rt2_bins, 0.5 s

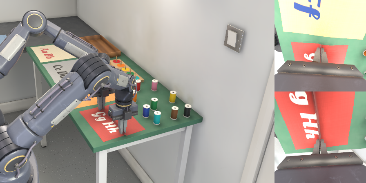R 537 -86 793, 0 0 -100, 100 -8 0, 2. L 545 114 793, 0 0 -100, 100 -8 0, 2. Base. Camera -90 -1065 1617, 50 72 -48, 83 -55 6

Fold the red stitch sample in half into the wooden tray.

0 128 128 137 128 128 128 250 130 128 137 128 128 128 248 128 128 128
